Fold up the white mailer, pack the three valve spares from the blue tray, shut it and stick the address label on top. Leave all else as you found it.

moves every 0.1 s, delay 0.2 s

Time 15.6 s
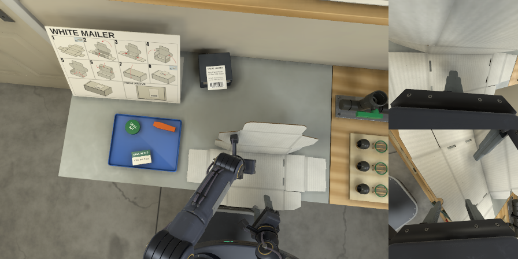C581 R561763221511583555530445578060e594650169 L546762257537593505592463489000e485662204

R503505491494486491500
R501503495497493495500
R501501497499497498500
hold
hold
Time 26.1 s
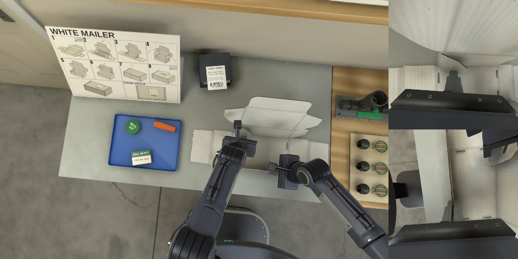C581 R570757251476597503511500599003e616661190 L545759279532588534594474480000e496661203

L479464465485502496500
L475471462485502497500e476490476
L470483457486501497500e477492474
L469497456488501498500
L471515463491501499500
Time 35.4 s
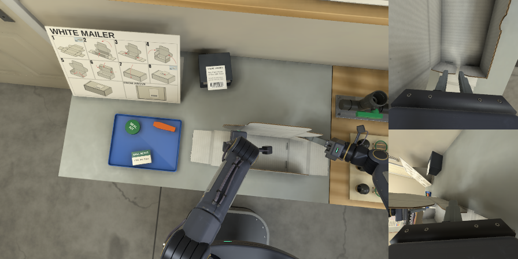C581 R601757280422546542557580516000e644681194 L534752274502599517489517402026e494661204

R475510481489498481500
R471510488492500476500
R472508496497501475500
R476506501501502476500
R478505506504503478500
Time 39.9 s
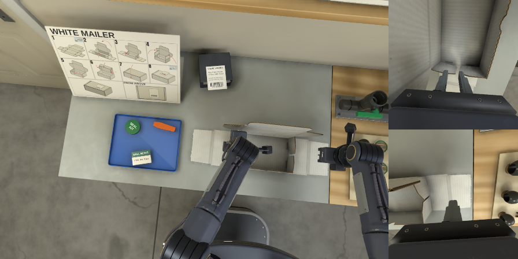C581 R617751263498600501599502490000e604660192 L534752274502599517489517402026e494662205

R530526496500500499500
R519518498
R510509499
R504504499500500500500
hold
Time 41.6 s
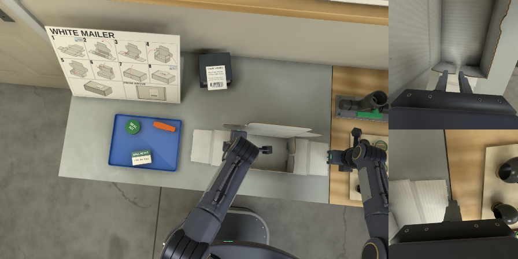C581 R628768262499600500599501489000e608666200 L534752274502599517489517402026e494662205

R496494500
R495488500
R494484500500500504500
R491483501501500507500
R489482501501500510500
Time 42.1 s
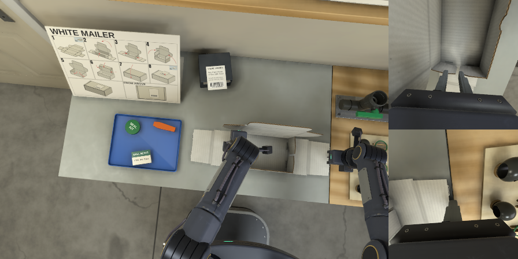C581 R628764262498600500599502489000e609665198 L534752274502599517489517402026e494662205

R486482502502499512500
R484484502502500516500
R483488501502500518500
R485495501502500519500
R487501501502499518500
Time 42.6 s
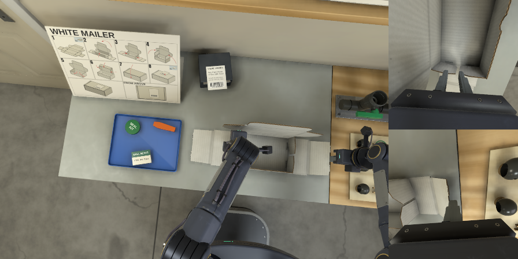C581 R623756262476597503596524489000e615664194 L534752274502599517489517402026e494662205

R490502501502499516500
R492500501502500514500
R495499500501500510500
R497499499500500506500
hold
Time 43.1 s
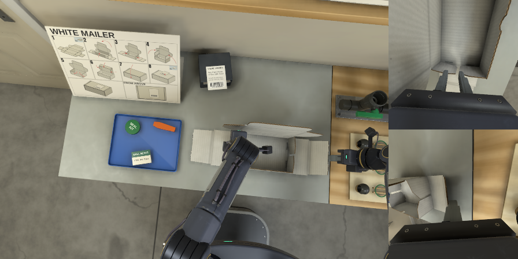C581 R619756263452587506587549491000e623668195 L534752274502599517489517402026e494662205

hold
R496494500501500507540
R494488500502500515540
R493490500502500518540
R492493500502500519540e513512507
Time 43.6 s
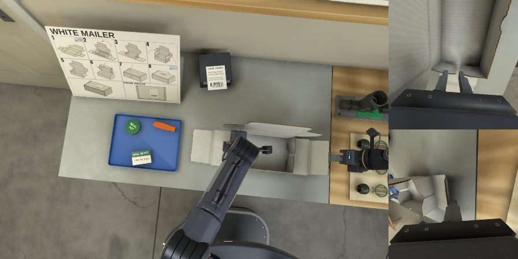C581 R618754263441581507580559492004e626669195 L534752274502599517489517402026e494662205

R489495501502500519536
R486495501502500519500
R482493501502500519500
R480493501501500518500
R476494501501500514500
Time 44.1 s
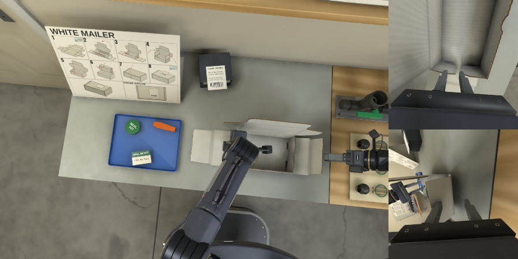C581 R612751264417555509555583494054e633676198 L534752274502598517489517402026e494661204

R473497502501500510500
R470500502501500505500
R470502502
R470500502
R471498502
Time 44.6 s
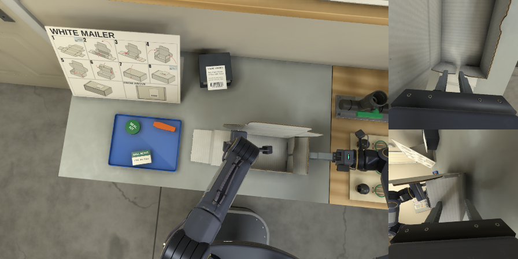C581 R598750265409541510541591496055e633677200 L534752274502599517489517402026e494661205

R473496502
R478496502499500498500
R484498501499500492500
R491501500499500484500
R494502500498500480500
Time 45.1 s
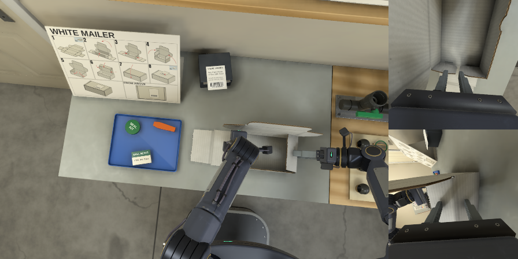C581 R586748266412546510545589495054e628673200 L534752274502599517489517402026e494661205

R495503500498500480500
R495504501499500480500
R495505501501500480500
R496505502503501480500
R496505502504501480500
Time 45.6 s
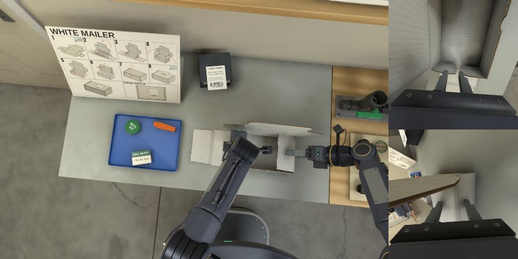C581 R584750267433574509574567493055e617665195 L534752274502599517489517402026e494661205

R497506503506501480500
R497506504508502482500e477489489
R498507505510503483500
R498507506511503483500
R498509507512504483500
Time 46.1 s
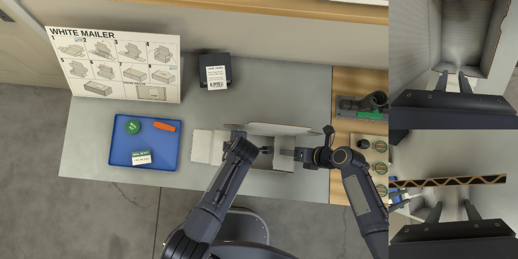C581 R583753268463591520592539496055e606659190 L534752274502599517489517402026e494662205

R499510508513504484500
R499511508513505485500
R499512508513505486500
R499512507513505488500
R499511506511505490500
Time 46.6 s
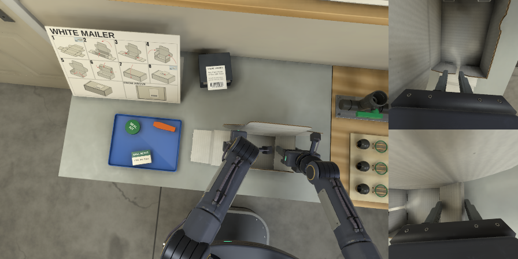C581 R583757272492591542599511494055e591656186 L534752274502599517489517402026e494662205

R499509504508504493500
R499505503505502496500
R499503501
hold
hold
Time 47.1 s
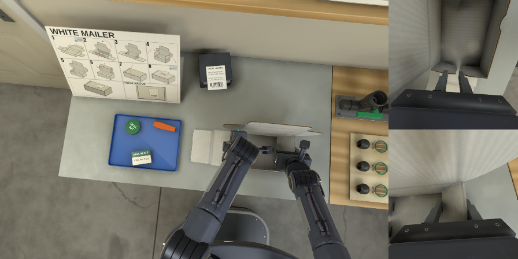C581 R583760274506585553599500489055e578658185 L534752274502599517489517402026e494662205

hold
R500502501500499500490
R500503502500499500490
R502504501500500501490
R503503500500500501490
R505503500500500501490
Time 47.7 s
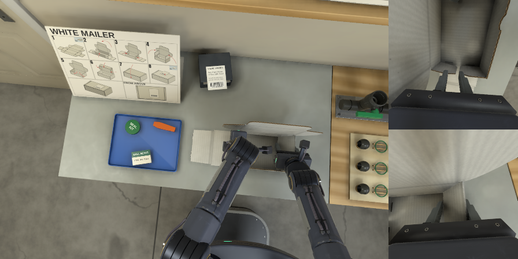C581 R584761274505584553599500490047e579658186 L534752274502599517489517402026e494662205

R506503499499500501490
R507503499499500500490
R508502499500500500490
R507501499500500500490
R506501499500500500490
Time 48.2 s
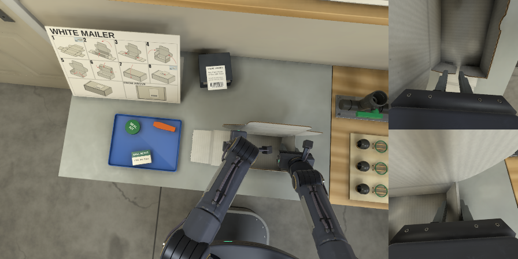C581 R586762274505585553600501490025e582658187 L534752274502599517489517402026e494662205

R505502499500500500490
R503504499499500500491
R502507499499500500492
R501510499499500500493
R500514499
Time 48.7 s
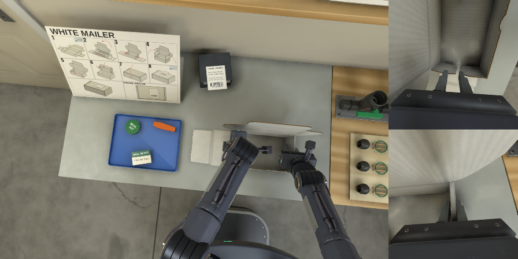C581 R588763274504584553600501490011e584658188 L534752274502598517489517402026e494662205

R499516499499500500500
R499517499
R499518499499500500497
hold
hold
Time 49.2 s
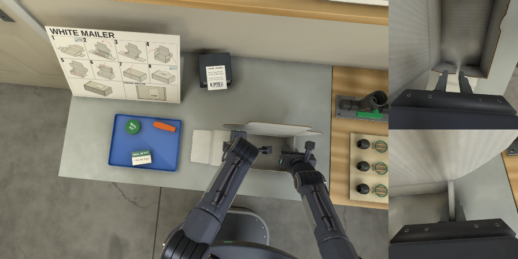C581 R588764274505585553600500490009e583659189 L534752274502598518489518402026e494662205

hold
R499516500
R499517500
R499518500
hold
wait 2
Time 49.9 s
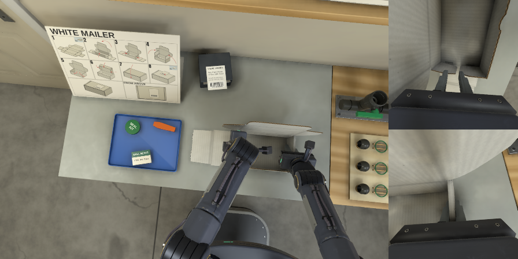C581 R588764274505585552599500490009e583659189 L534752274502598518489518402026e494662205

R499518500
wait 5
L498499496497499500474
L495489494497496500500
R499517501 L484486494497485499500
R499515501502500500504 L473488496497472498500
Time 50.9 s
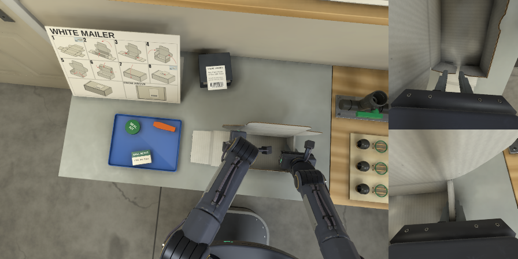C581 R588765274504586551600501490010e584659189 L533750273502599516491516402025e494661204

L467493497497466498500
R499514501 L466496498497465498500
L466499498496465498500
R500513501 L466503499496465498500
L467508501497465498500
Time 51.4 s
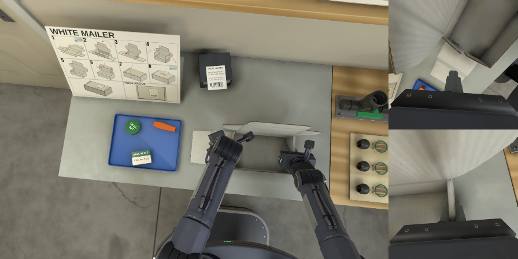C581 R588765274504586551600501491009e584659189 L517746271498599510548510413000e490659199

L468513504497465498500
L469519506497465498500
L471523507497466498500e503508514
L473524508498468498500e504510516
L477523507498472498500
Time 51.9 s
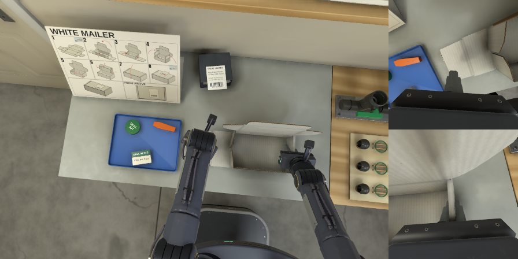C581 R588765274505586551600500491009e584659189 L500754274498600503591503459000e489661203

L485516505499481498500
L491508503499489499500
L497503501
hold
hold
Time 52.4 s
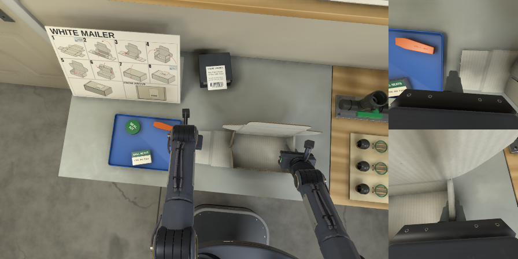C581 R588765274505586551600500491009e584659189 L492761276500600500599500490000e489665208

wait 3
L500501501
hold
hold
L501500500
hold
L501501499
L501508498500499500500
L502515496500498500500
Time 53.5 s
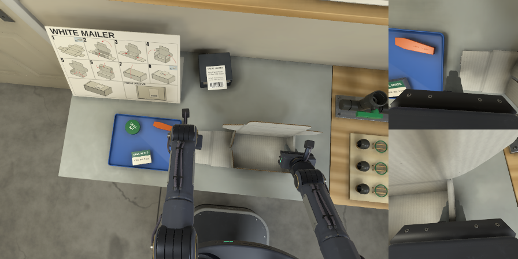C581 R588765274504586551600500491009e584659189 L492762276500600500599500489000e489665209

L503516497
L505511499
L507506499
L508502499
hold
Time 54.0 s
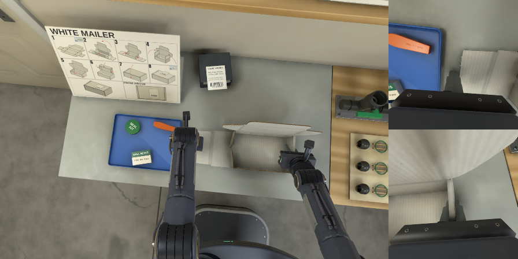C581 R588765274505586551600500491009e584659189 L494768275500600500600500491000e490666210

L502499500
L503494500
L504488500
L505484500500500497500
L508483500500500494500
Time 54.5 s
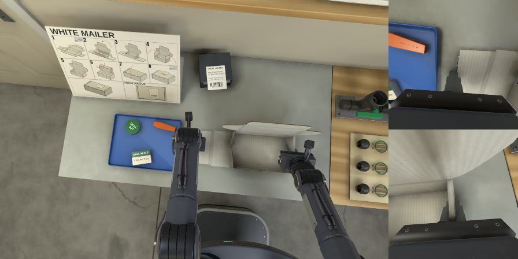C581 R588765274505586551600500491009e584659189 L495767275500600500600500491000e491665209

L510483500499500490500
L513483499499500488500
L515485499499500484500
L516488499499500481500
L514495499499500481500
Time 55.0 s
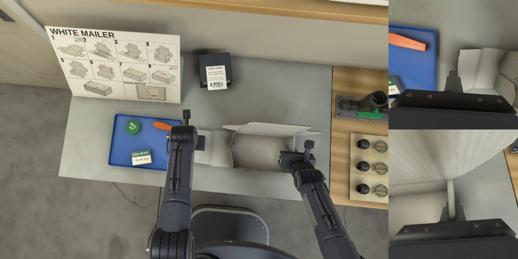C581 R588765274505586551600500491009e584659189 L498758275514599499599486491000e484664206

L513500499499500482500
L509502500499500484500
L507501500499500486500
L505500500499500490500
L503500499499500494500
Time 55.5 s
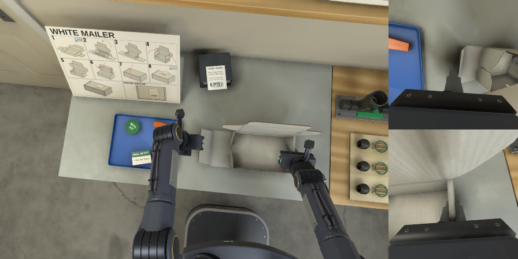C581 R588765274505586551600500491009e584659189 L503756274543590496590457492000e476667208

L502500500
hold
hold
hold
L504494499500500493540
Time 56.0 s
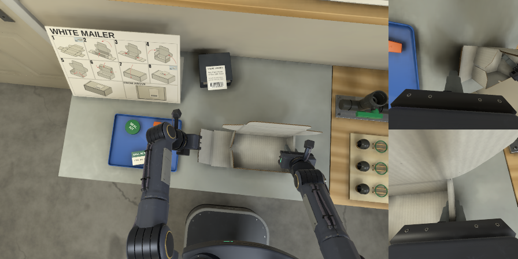C581 R588765274505586551600500491009e584659189 L504756274550586495586450493000e474667209

L507489499499500485540
L506491499498500481540
L507495500498500481540
L511495500499500481534
L515494499499500481500
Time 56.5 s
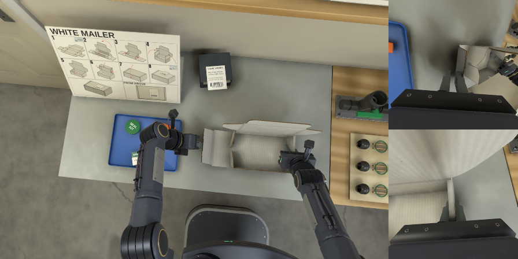C581 R588765274505586551600500491009e584659189 L506753274567574494574433494027e468671210

L518494499499500482500
L520494498498500482500
L523496498498500486500
L527498498499500490500
L530500498500500495500
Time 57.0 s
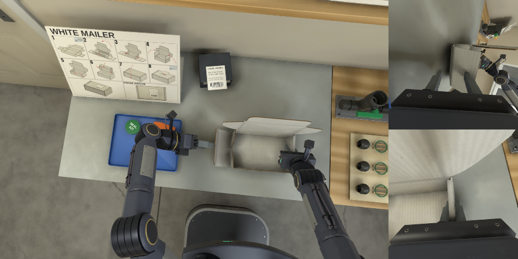C581 R588765274505586551600500491009e584659189 L514750273587548492548412496054e463677214

L531502497
L531501497e513495503
L529499497
L526497498
L523496498500500502500
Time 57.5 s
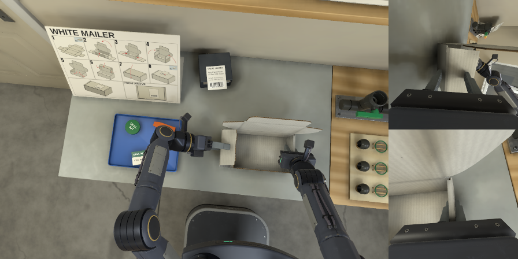C581 R588765274505586551600500491009e584659189 L530749272591542492541409496054e467677216

L516498499501500509500
L509501500501500516500
L505503500501500519500
L505504500502500520500
L505504500503500521500
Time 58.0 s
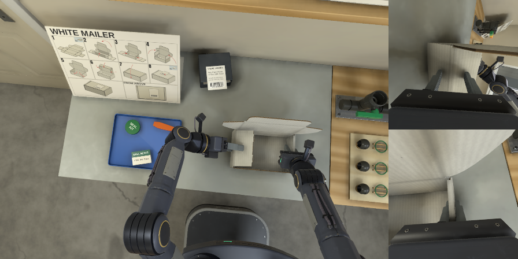C581 R588765274504586551600500491009e584659189 L538749271583555492555417495054e475671213

L504504501504499520500
L504505502506499520500
L504506502507499519500
L503506503509499518500
L503507505511498517500
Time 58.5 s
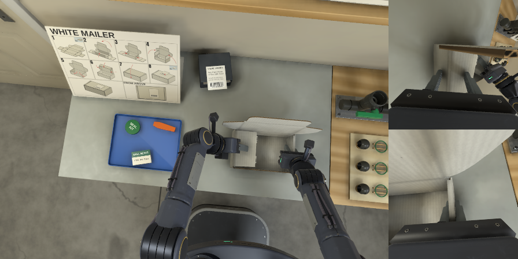C581 R588765274504586551600500491009e584659190 L540751271558581499581442490054e486664207

L503508506513498516500
L503508506514497515500
L502509507514496514500
L502510507515496513500
L502511508515496512500
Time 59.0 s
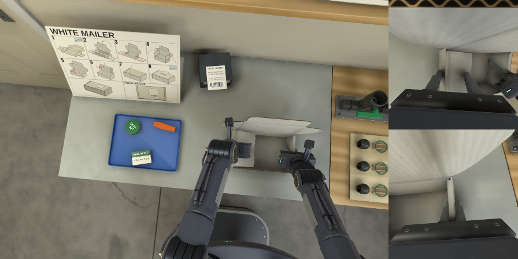C581 R588765274504586551600500490009e584659190 L541754274532593520594471485054e498659200

L502511508515495512500
L502512508514494511500
L501512506513495509500
L501509504510497505500
L501506503505498503500
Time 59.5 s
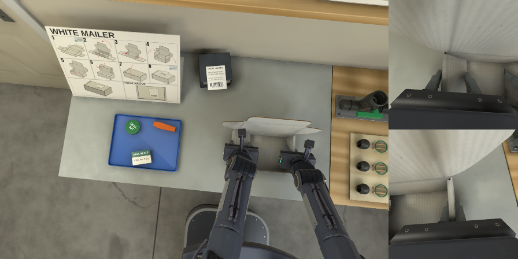C581 R588765274504586551600500490009e584659190 L542759277509588546599495489054e518658192

L501504502502499501500
hold
hold
L500503502499500500490
L499504503499500500490
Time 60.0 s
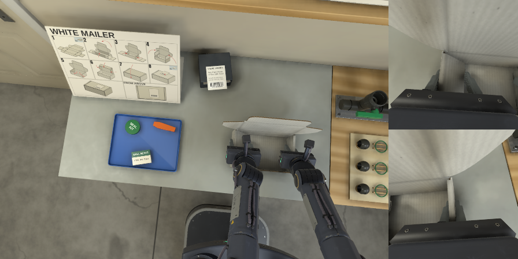C581 R588765274504586551600500490009e584659190 L542760278505584553600500491055e523660190

L497504503499500500490
L496504501500500499490
L495504501500500500490
L493503501500500500490
L492503501499500500490
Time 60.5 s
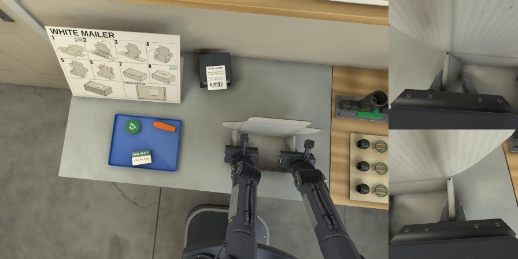C581 R588765274505586551600500490009e584659190 L540762279505585553600500491038e522660192

L491502501499500500490
L492502501499500500490
L492503501500499501490
L493504501500499502490
L494507501499500502490
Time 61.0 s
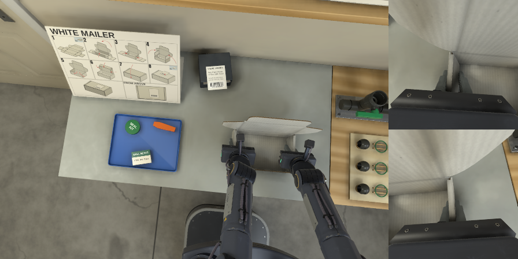C581 R588765274504586551600501490009e584659190 L538762279507585553600498490023e519659193

L495511501499500502490
L495515500499499503490
L496519500499499503491
L497521500498500502492
L498518500498500502493
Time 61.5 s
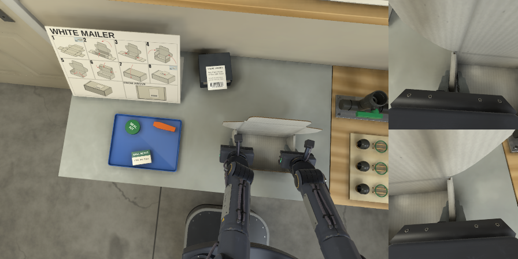C581 R588765274504586551600501490009e584659190 L537763279506584554600498491015e520660194

L498519500
hold
hold
L498514500
L498509500
L498505500
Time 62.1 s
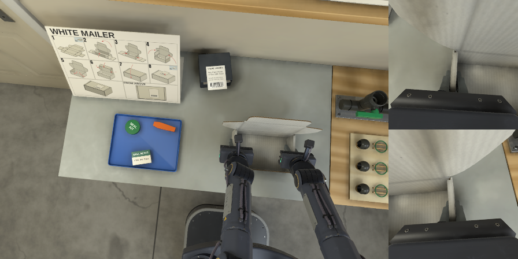C581 R588765274504586551600501490009e584659190 L537764279505584554600499491012e520660194

L498502500
L499501500
hold
hold
L500504501500500500497
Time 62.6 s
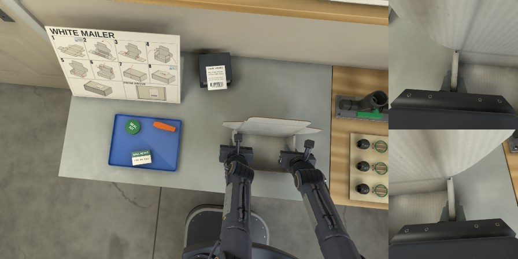C581 R588765274504586551600501490009e584659189 L536764279505585553600500491009e520660194

L500507501
L500511501
L500514500500500500504
L500515500
L500517500
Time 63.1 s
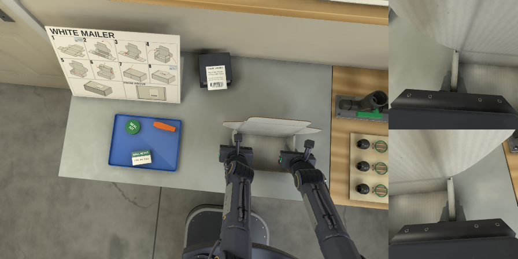C581 R588765274504586551600501490009e584659190 L536764279505585552600500491009e520660195

L500517501
hold
hold
hold
hold
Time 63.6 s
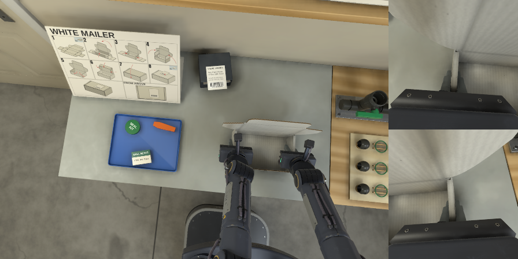C581 R588765274504586551600500490009e584659190 L536765279505586551600500491009e520660195

R499509501503500500531 L500512501502500500540
R499506501502500500500 L500508501502500500540
R499502501 L500504501502500500540
R499499501502500500500 L500500501502500500540
R499495501501499500500 L500496501502500500540
R499492501500499499500 L500493501502500499532
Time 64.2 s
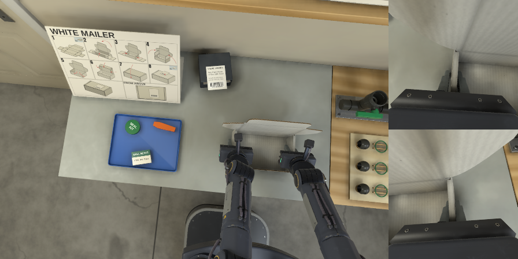C581 R588765274504586550600500491020e584659189 L536765279504586551600500491031e520660194

R500482498498500499500 L500491500
R500471494496500500500 L499488498500500500500
R502464492495500501500 L498477495498500501500
R505462491493500501500 L497465493495500500500
R516464488489500501500 L492459491493500500500
